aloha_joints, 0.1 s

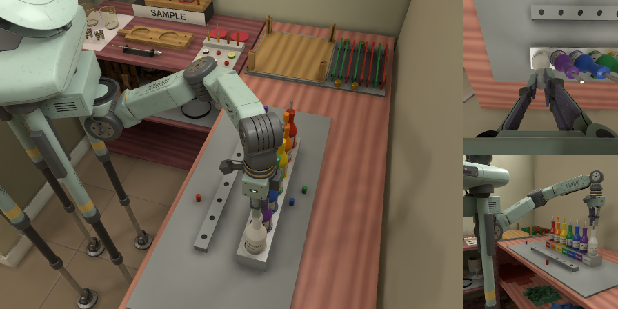R joints 6 116 82 68 68 106 124, 637 -401 252, 0 0 -100, 40 92 0, 13. Torso joints 609. Base. Camera 554 -883 981, 4 67 -74, 99 -10 -4
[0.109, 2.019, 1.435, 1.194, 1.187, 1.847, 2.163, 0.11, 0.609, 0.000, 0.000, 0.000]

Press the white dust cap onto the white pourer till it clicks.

[0.109, 2.019, 1.435, 1.194, 1.187, 1.847, 2.163, 0.27, 0.609, 0.000, 0.000, 0.000]
